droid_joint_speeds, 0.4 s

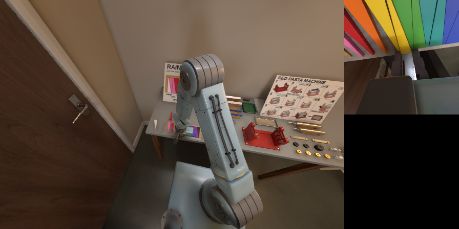R joints -37 42 -2 130 5 9 24, 368 225 22, 0 0 -100, 6 -100 0, 20. Torso joints 526. Camera 12 200 724, 58 13 -80, 22 -98 0

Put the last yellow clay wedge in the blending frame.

[-0.02, 0.00, 0.00, 0.02, 0.01, -0.02, 0.01, 0.99, 0.000]
